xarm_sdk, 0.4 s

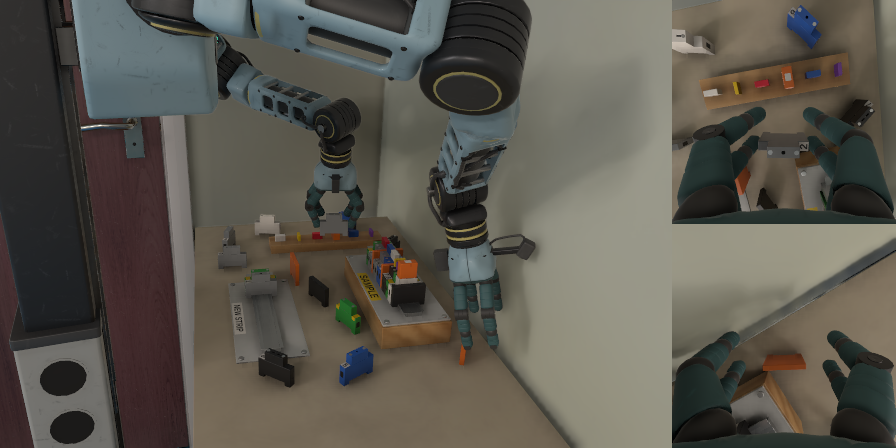R 487 -200 68, 21 -17 -96, -62 -78 0, 91, tips 19 -54 131, 19 53 131, -19 53 131, -19 -53 131. L 395 204 96, 10 25 -96, 94 -34 1, 38, tips 19 27 131, 19 -27 131, -19 -35 132, -19 34 132. Base. Camera -5 -832 542, 34 86 -39, 94 -35 3
right.set_servo_cartesian([486.9, -200.0, 68.1, 180.0, -15.8, -38.3])
right.set_gripper_position(695)
right.move_thumb(18.6, -54.2, 131.2)
right.move_index(18.6, 53.4, 131.5)
right.move_middle(-18.6, 53.4, 131.5)
right.move_ring(-18.6, -53.4, 131.5)
left.set_servo_cartesian([394.5, 204.4, 95.7, 179.6, -15.8, 70.4])
left.set_gripper_position(289)
left.move_thumb(18.5, 27.4, 131.4)
left.move_index(18.6, -26.8, 131.1)
left.move_middle(-18.6, -34.6, 132.1)
left.move_ring(-18.6, 33.8, 132.2)
base.move(0.0, 0.0, 0.0)

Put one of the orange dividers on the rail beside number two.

right.set_servo_cartesian([486.6, -200.1, 68.3, 180.0, -15.9, -38.3])
right.set_gripper_position(699)
right.move_thumb(18.6, -54.3, 130.5)
right.move_index(18.6, 53.8, 131.4)
right.move_middle(-18.6, 53.8, 131.4)
right.move_ring(-18.6, -53.8, 131.4)
left.set_servo_cartesian([362.1, 170.9, 143.4, 180.0, -15.8, 33.3])
left.set_gripper_position(296)
left.move_thumb(18.5, 28.0, 131.5)
left.move_index(18.6, -27.1, 131.3)
left.move_middle(-18.6, -16.4, 129.1)
left.move_ring(-18.6, 15.7, 128.3)
base.move(0.1, 0.0, 0.0)
